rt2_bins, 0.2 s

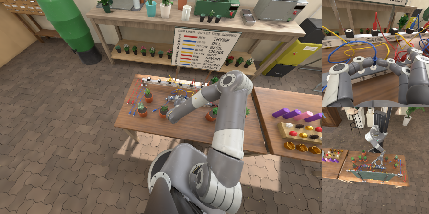R 553 320 84, 93 7 -35, 10 -99 5, 6, tips 0 -17 158, 30 95 176, 0 13 161, -30 94 176. Base. Head 35 61. Camera -6 195 858, 40 28 -87, 57 -82 0

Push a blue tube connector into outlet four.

0 128 128 128 128 128 128 255 128 128 128 128 128 128 128 128 128 128 128 128 128 128 128 128 128
